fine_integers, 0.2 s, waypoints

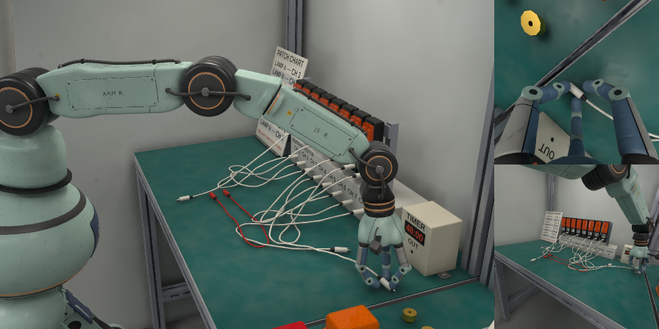R 600 -367 19, 6 -17 -98, -34 92 -18, 23, tips 0 -19 146, 17 10 147, -17 10 147. Base. Camera 23 -1136 681, 32 86 -40, 94 -35 -2
60036,-36695,1935,-5459,30469,-2720,2322,0,-1922,14617,1716,991,14671,-1720,980,14673,0,0,0

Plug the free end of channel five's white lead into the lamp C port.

60175,-36862,1697,-5371,30433,-2625,2326,0,-1981,14678,1467,839,14674,-1463,830,14675,6,-5,-1
